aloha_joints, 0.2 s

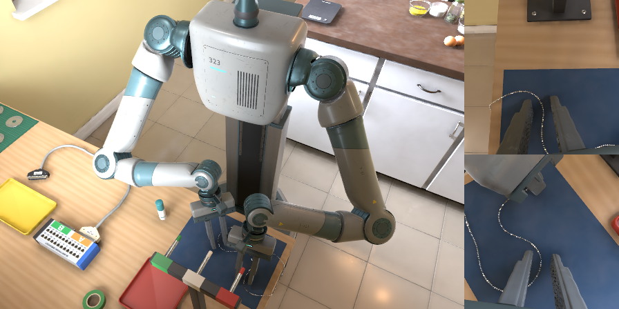R joints 43 16 -83 124 -151 95 53, 410 69 26, 28 25 -93, 67 -74 0, 29. L joints 28 37 -55 130 26 -101 -113, 483 186 26, 36 2 -93, 5 -100 0, 29. Torso joints 780. Camera 875 309 1091, -59 -25 -77, -39 92 0
[0.481, 0.652, -0.964, 2.262, 0.451, -1.764, -1.973, 0.22, 0.743, 0.271, -1.441, 2.161, -2.640, 1.656, 0.917, 0.22, 0.780]

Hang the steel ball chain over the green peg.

[0.471, 0.653, -0.971, 2.248, 0.439, -1.742, -1.975, 0.22, 0.734, 0.276, -1.449, 2.148, -2.652, 1.639, 0.911, 0.22, 0.780]
